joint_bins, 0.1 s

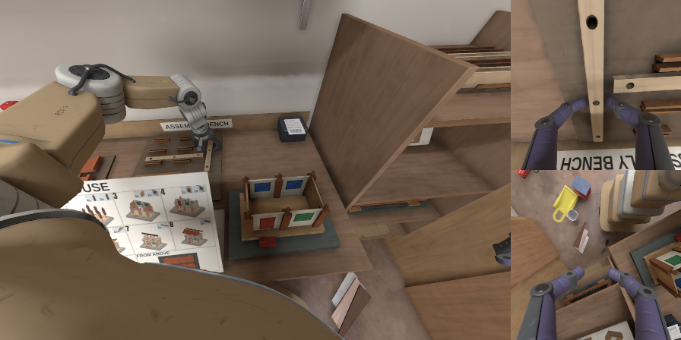R joints 145 45 -112 126 -83 41 77, 293 -294 288, -1 0 -100, 1 100 0, 34, tips 0 -25 146, 0 25 147. L joints 90 44 -112 66 -60 -4 54, 508 456 27, 23 13 -97, -49 87 0, 31, tips 0 25 146, 0 -23 146. Torso joints 538. Base. Head 25 50. Camera 89 33 553, 58 27 -77, 42 -91 0

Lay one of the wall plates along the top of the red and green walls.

128 128 128 128 128 128 128 69 128 128 128 128 128 128 128 128 128 127 128 128 128 51 128 124 128 128 131 128 128 128 128 128 128 128
